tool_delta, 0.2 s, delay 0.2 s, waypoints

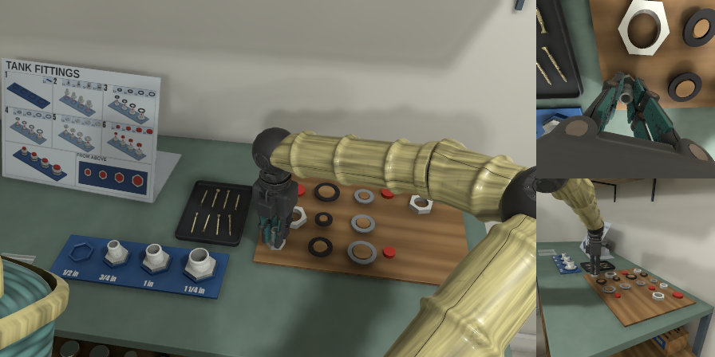R 7 825 732, 0 100 0, 88 0 -48, 17. Base. Camera 869, -1 67 74, 100 1 0

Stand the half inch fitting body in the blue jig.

R500500491500500500496 B501500500
